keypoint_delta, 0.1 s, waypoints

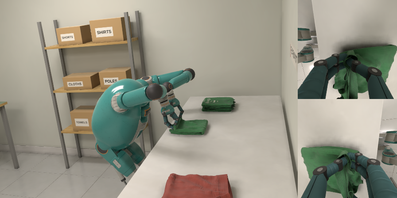R 81 755 1963, 27 96 -10, -90 28 32, 0, tips 0 -7 143, 12 7 145, -12 7 145. L 126 755 2103, 25 96 -9, 91 -27 -33, 0, tips 0 6 142, 12 -8 144, -12 -8 144. Base. Camera 809, -3 27 96, 99 11 0

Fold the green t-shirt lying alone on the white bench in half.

R497512500504500500496502503t500519489i500484492m500484492 L497513502503499497495501500t500482490i500516492m500515493 B500500500
